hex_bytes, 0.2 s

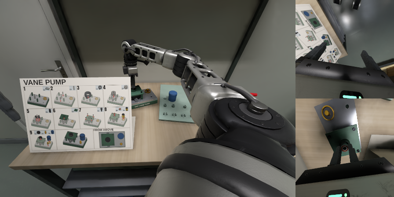R -90 304 559, 0 100 0, 30 0 -95, 23. L -309 150 105, 0 100 0, -62 0 -79, 110. Base. Head -52 36. Camera 438, 0 59 81, 100 0 0

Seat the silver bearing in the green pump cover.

7F680A85C7FA81B7FEFFF800800800800800800000800800800800800
